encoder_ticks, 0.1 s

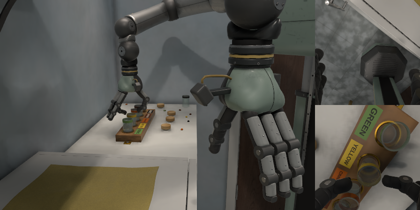R joints 69 82 -87 113 -74 -9 117, 385 -447 71, -1 1 -100, 100 5 -1, 41, tips 0 -31 128, 23 90 139, 0 28 131, -23 82 143. L joints 107 47 -114 124 -75 4 -105, 433 219 169, 0 0 -100, 0 -100 0, 126, tips 0 76 145, 23 -74 147, 0 -74 147, -23 -74 147. Torso joints 733. Base. Camera 711 522 360, -40 -88 -25, -91 41 -2
2836,2982,1055,3331,1202,1948,3374,41,0,-31,128,23,90,139,0,28,131,-23,82,143,3270,2584,755,3459,1200,2091,853,126,0,76,145,23,-74,147,0,-74,147,-23,-74,147,733,0,0,2048

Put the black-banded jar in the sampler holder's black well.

2832,3057,1063,3378,1202,1961,3349,47,0,-33,128,23,99,133,0,31,130,-23,97,134,3270,2584,755,3461,1199,2091,855,126,0,76,145,23,-74,147,0,-74,147,-23,-74,147,733,0,0,2048
